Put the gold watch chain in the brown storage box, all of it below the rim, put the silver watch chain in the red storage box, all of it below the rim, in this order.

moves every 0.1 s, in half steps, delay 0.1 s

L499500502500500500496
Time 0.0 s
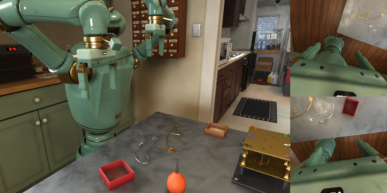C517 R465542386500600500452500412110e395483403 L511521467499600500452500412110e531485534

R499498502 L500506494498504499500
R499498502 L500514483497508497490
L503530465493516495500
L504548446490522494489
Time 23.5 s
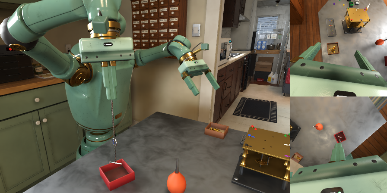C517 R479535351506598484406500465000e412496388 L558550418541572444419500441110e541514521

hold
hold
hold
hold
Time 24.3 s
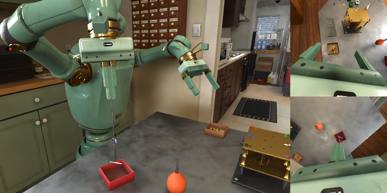C517 R479535351506598484406500465000e412496388 L558550418541572444419500441110e541514521

hold
hold
hold
hold
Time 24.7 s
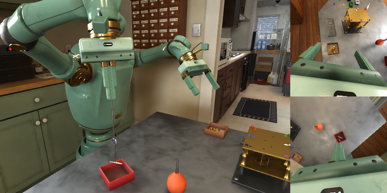C517 R479535351506598484406500465000e412496388 L558550418541572444419500441110e541514521

hold
hold
hold
hold
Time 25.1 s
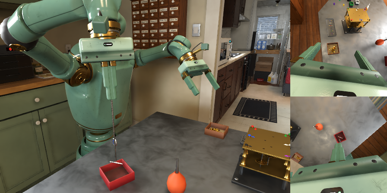C517 R479535351506598484406500465000e412496388 L558550418541572444419500441110e541514521

hold
hold
R499502502
R499508502
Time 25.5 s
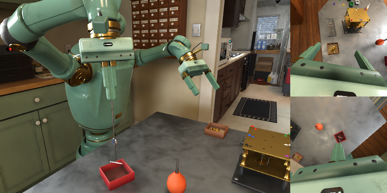C517 R480535351506598484406500465000e412497388 L558550418541572444419500441110e541514521

R497510501
R497508501
R499508502
R499510502
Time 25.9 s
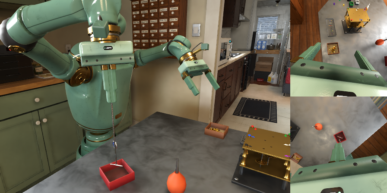C517 R479537351506598484406500465000e411498388 L558550418541572444419500441110e541514521

R499518502
R499528502
R497548501
R498568499
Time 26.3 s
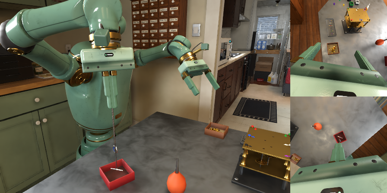C517 R480542351506598484406500465000e410500386 L558550418541572444419500441110e541514521

R498580499e490538483
R497584501e490542483
R497584501500500500500e491540486
R497584503e493540486
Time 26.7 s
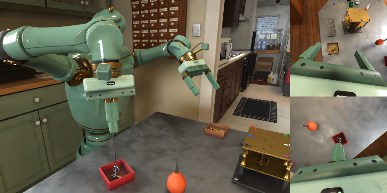C517 R479560351506599484407500464000e408509383 L558550418541572444419500441110e541514521

R498584506
R497582507
R495568507
R496552505
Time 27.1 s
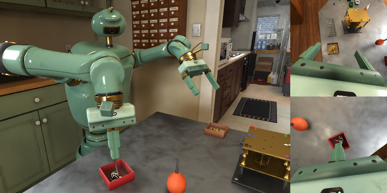C517 R479578352506599484407500464000e407515381 L558550418541572444419500441110e541514521

R499536504
R499524502500500500516
hold
R499502502
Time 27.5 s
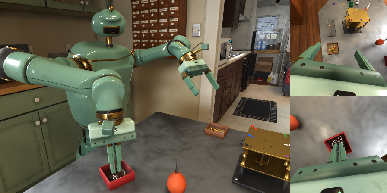C517 R479586353506599484407500464016e407517380 L558550418541572444419500441110e541514521

hold
hold
hold
R500496500
